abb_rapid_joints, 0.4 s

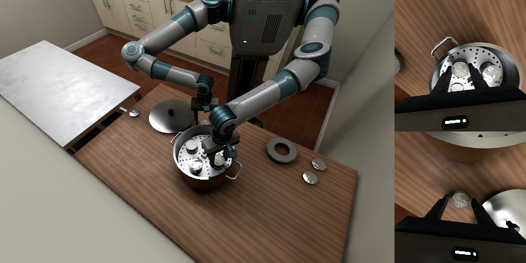R joints 71 51 -96 129 -113 82 -104, 438 -230 835, 0 0 -100, 8 -100 0, 72. L joints 91 -12 -110 45 105 -76 91, 697 -139 917, 0 0 -100, 57 -82 0, 52. Torso joints 742. Base. Camera 1054 -147 1586, -59 -12 -80, -16 99 -4
T_ROB_R: MoveAbsJ [70.7,50.6,-95.8,128.9,-113.1,82.0,-104.1], vmax, fine, tool0;
T_ROB_R: g_MoveTo 72.2;
T_ROB_L: MoveAbsJ [90.7,-12.4,-110.2,45.5,105.0,-76.1,90.6], vmax, fine, tool0;
T_ROB_L: g_MoveTo 51.8;
Set_torso [742.4];
Set_base [0.0,0.0,0.0];

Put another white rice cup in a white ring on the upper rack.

T_ROB_R: MoveAbsJ [70.7,50.7,-95.8,128.9,-113.1,81.9,-104.2], vmax, fine, tool0;
T_ROB_R: g_MoveTo 49.2;
T_ROB_L: MoveAbsJ [90.4,-12.7,-110.3,44.8,104.9,-76.1,90.3], vmax, fine, tool0;
T_ROB_L: g_MoveTo 62.8;
